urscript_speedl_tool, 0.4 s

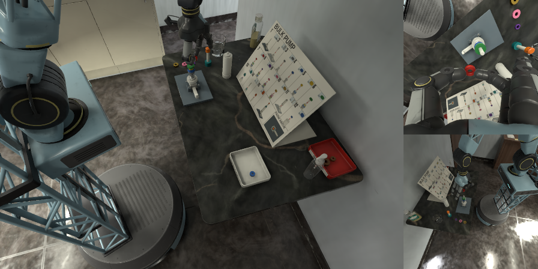R -52 597 761, 0 100 -1, 37 1 93, 15, tips 0 -22 158, 30 104 173, 0 17 160, -30 97 176. Camera 1551, -3 83 55, 100 4 0

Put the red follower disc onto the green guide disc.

speedl(in_tool([0.075, 0.058, 0.029, 0.00, 0.01, -0.30]), a=5)
rq_move(253)
set_thumb([0.000, 0.000, 0.000])
set_index([0.000, 0.000, 0.000])
set_middle([0.000, 0.000, 0.000])
set_ring([0.000, 0.000, 0.000])
